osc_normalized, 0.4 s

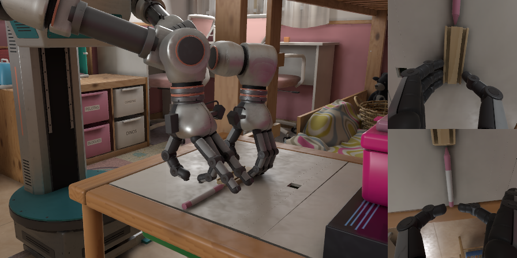R 692 -211 167, 9 0 -100, 100 0 9, 20, tips 0 -20 129, 23 100 131, 0 18 131, -23 102 129. L 693 -17 141, 0 -11 -99, -100 3 0, 36, tips 0 28 145, 23 -25 146, 0 -26 147, -23 -26 146. Camera 1080 -713 422, -59 77 -24, 79 61 0

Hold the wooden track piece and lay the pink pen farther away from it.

[-0.003, -0.057, 0.061, 0.000, 0.000, 0.000, 0.16, 0.000, -0.103, 0.030, 0.000, 0.000, 0.000, 0.000, 0.114, 0.029, 0.000, 0.000, 0.000, 0.000, 0.000, 0.000, 0.000, 0.000, 0.000, 0.39, 0.000, 0.046, 0.008, 0.000, -0.030, 0.005, 0.000, -0.037, 0.006, 0.000, -0.031, 0.005]
